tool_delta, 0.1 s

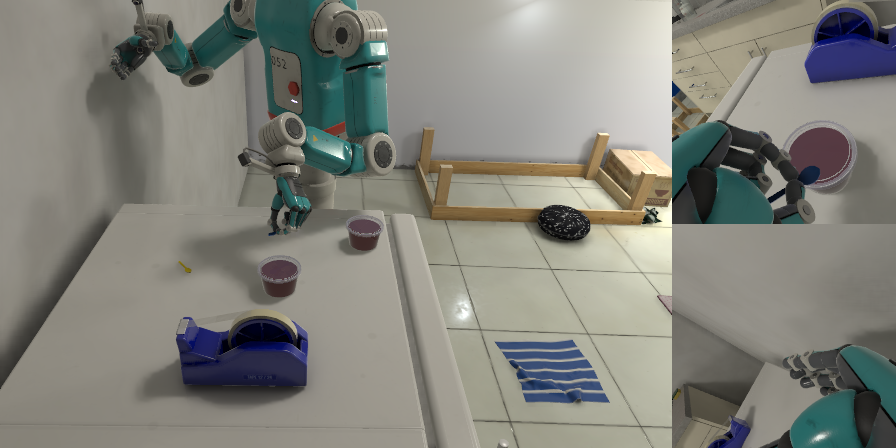R -343 242 934, 53 -7 -85, -78 37 -51, 63, tips 10 -8 81, 14 69 82, 3 70 83, -8 70 80, -19 69 68. L -72 448 688, -34 88 -32, -71 -2 70, 0, tips 12 -24 72, 14 -33 72, 5 -29 45, -6 -27 40, -15 -26 36. Camera 1371, 2 53 85, 100 -4 0

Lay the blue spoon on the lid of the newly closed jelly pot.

R500500500 L511469508500500500500t500497499i500503498m500500501r500500500l500500500
